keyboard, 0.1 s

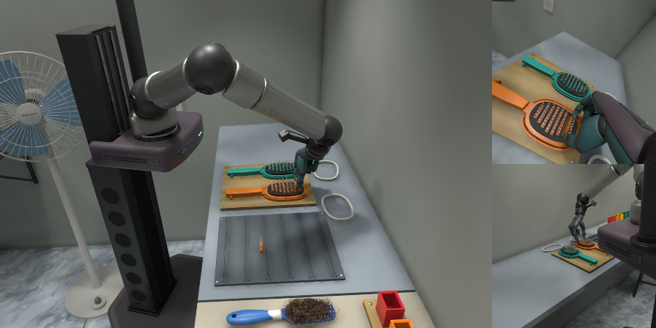R 123 603 941, -22 97 -9, -1 8 100, 20, tips 15 23 125, 15 73 126, 6 43 72, -10 41 64, -21 39 57. Base. Camera 647, -3 49 87, 100 6 0

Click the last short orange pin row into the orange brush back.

> a2 f1 s1 i1 l3 x2
